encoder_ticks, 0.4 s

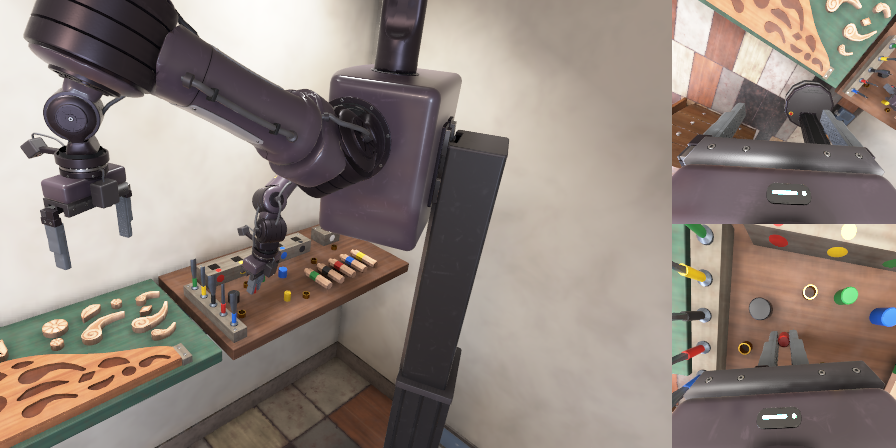R joints 65 37 -115 98 -44 -38 152, 409 -159 48, 25 -4 -97, -17 -99 0, 15. L joints 146 55 -143 116 -75 24 140, 426 308 400, 0 0 -100, 0 -100 0, 110. Torso joints 898. Base. Camera -122 764 765, 28 -86 -43, -93 -36 9
2792,2474,740,3162,1544,1616,3782,15,3712,2679,416,3369,1199,2321,3638,110,898,0,0,2048

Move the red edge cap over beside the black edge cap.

2778,2464,736,3139,1565,1618,3767,6,3712,2678,416,3369,1199,2321,3638,110,898,0,0,2048
